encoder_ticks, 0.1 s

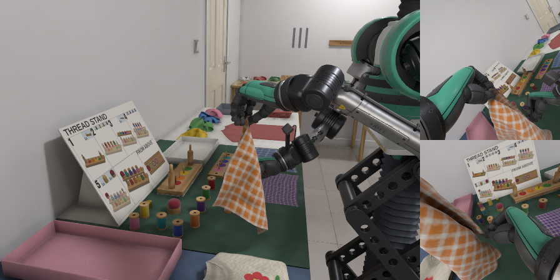R joints 32 0 -76 88 -28 -60 134, 427 234 109, 33 75 -58, 91 -41 -1, 0, tips 13 41 126, 21 49 125, 4 47 125, -13 47 122, -28 49 109. L joints -22 44 38 131 97 -55 -35, 405 282 316, 44 -37 -82, -63 52 -58, 0, tips 16 -43 125, 21 -53 126, 3 -47 126, -13 -47 122, -27 -49 109. Torso joints 303. Base. Camera 319 1011 496, 22 -93 -30, -97 -23 1
2407,2048,1188,3048,1734,1360,3568,0,13,41,126,21,49,125,4,47,125,-13,47,122,-28,49,109,1797,2549,2485,3543,3152,1425,1653,0,16,-43,125,21,-53,126,3,-47,126,-13,-47,122,-27,-49,109,303,0,0,2048

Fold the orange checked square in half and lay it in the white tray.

2397,2080,1193,3093,1740,1352,3557,0,17,64,117,20,37,120,5,41,123,-13,47,122,-28,49,109,1797,2549,2485,3543,3152,1425,1653,0,17,-61,117,20,-43,122,5,-41,122,-13,-47,122,-27,-49,109,303,0,0,2048
